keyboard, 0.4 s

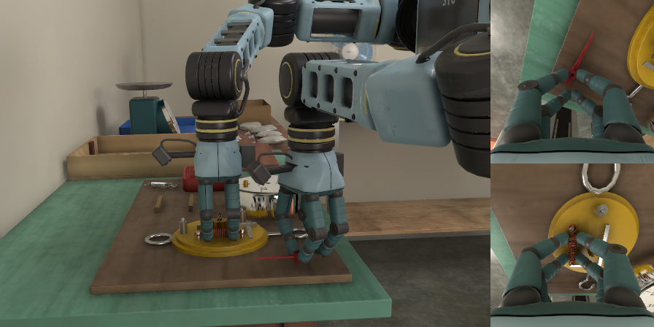R -42 250 730, 0 100 0, -7 0 100, 9, tips 19 -12 130, 19 13 130, -19 12 130, -19 -13 130. L 81 254 658, 0 100 0, -49 0 87, 8, tips 18 12 131, 19 -12 130, -19 -7 131, -19 4 131. Base. Camera 290, 0 21 98, 100 2 0

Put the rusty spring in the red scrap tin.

R> r22 x9 L> x8 index -1 0 0
